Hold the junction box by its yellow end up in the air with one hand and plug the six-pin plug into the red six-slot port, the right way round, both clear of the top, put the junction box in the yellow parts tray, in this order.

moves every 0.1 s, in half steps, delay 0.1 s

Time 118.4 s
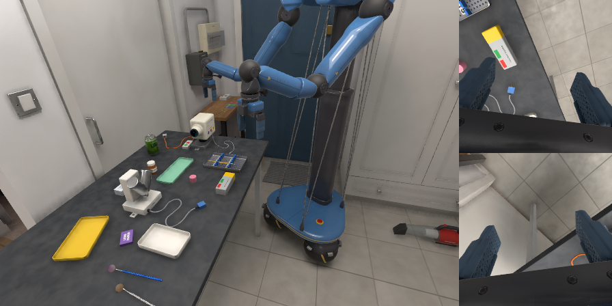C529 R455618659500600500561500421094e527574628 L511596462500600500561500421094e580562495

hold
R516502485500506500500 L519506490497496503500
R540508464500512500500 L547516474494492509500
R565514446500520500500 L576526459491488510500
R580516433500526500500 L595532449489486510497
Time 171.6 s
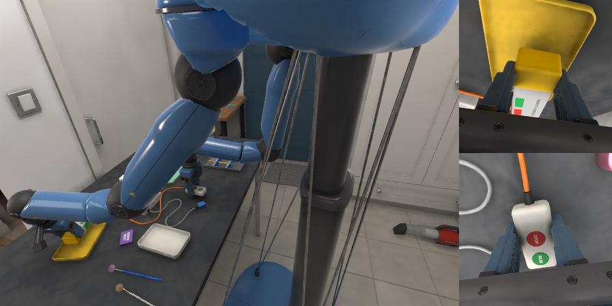C529 R448659455500600500536500593039e528608452 L351654397499593536400500498048e430589364

R502520499 L502518499
R502510499 L502508499
hold
hold
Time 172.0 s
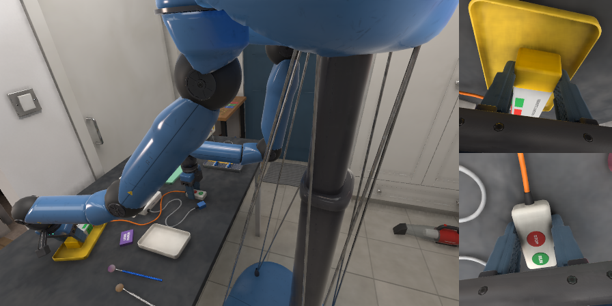C529 R448663455500600500536500593039e528608452 L351659397499593536400500498048e429588364

hold
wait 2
L501500502
hold
L501500502
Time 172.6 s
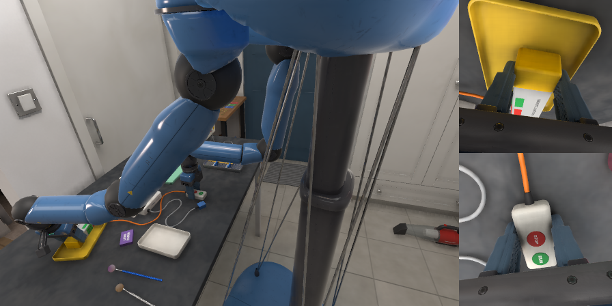C529 R448663455500600500536500593039e528608452 L351659397499593536400500498048e429588364

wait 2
R500500500500500500510 L501500502500500500510
hold
L500500500
hold
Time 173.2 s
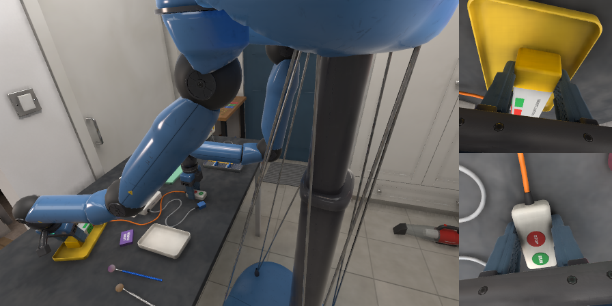C529 R448663455500600500536500593039e528608452 L351659397499593536400500498048e429588365

hold
hold
R500488500 L500488500
R500470500 L500470500
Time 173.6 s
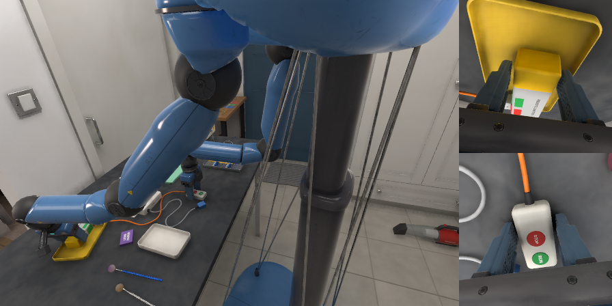C529 R448663455500600500536500593049e528608452 L351659397499593536400500498058e429588365

R503456501 L502456499
R506448500501500502500 L506448500
R512438498501500508507 L516438496500500500507
R525426497500500517500 L530426493
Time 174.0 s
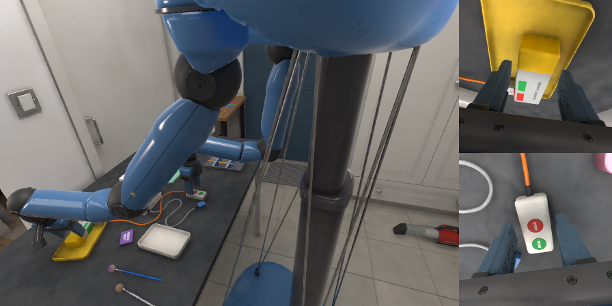C529 R449654456499600500536500593049e528608452 L351650397499593536400500497058e431589364

R535418498501500521513 L537416491502500499513
R539416496502500523500 L543414490
R528434496501500519500 L533434492
R513470500 L516470496499502498500
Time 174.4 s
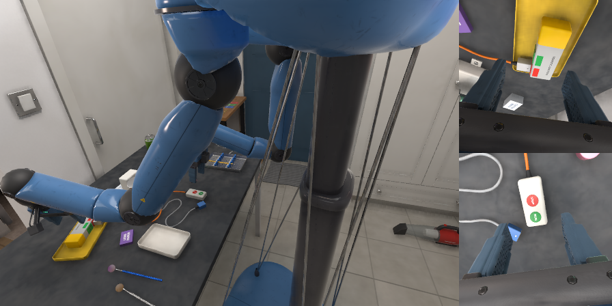C529 R455637455484599501535505593062e539609451 L359633395498593536400499497071e437594363

hold
hold
hold
hold
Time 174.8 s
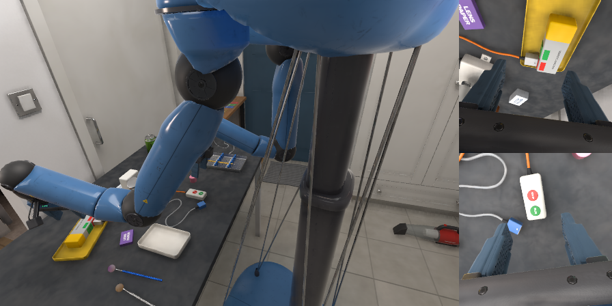C529 R457633455480598501535506593062e541609451 L361629394499593536400500498071e438594363

hold
R502498499
hold
hold
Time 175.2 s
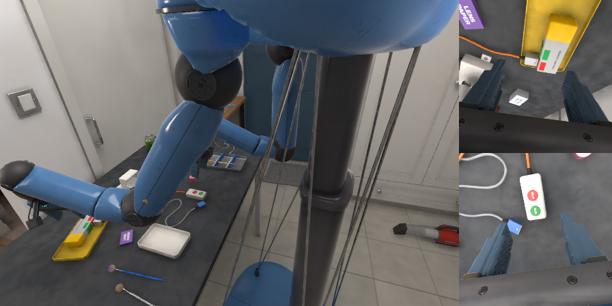C529 R457633455480598501535506593062e541609451 L361629394499593536400500498071e438594363

hold
L500500500
hold
hold
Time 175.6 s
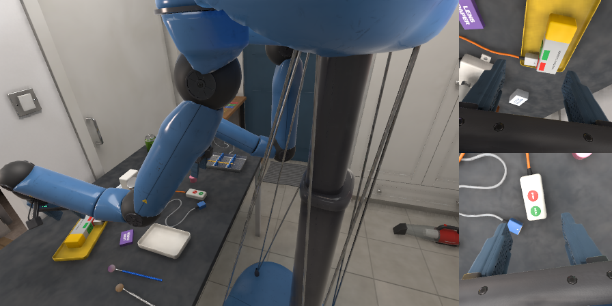C529 R457633455480598501535506593062e541609451 L361629395500593536400500498071e438594363

hold
hold
hold
hold
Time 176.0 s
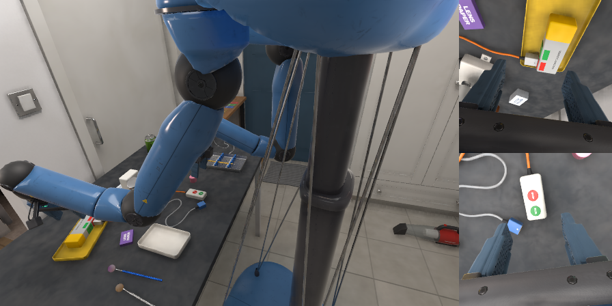C529 R457633455480598501535506593062e541609451 L361629394500593536400500498071e438594363

hold
hold
hold
hold
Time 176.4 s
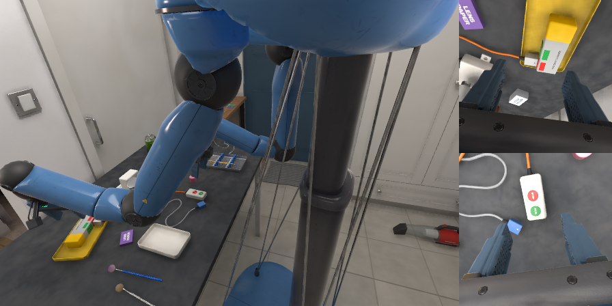C529 R457633455480598501535506593062e541609451 L361629394500593536400500498071e438594363

done
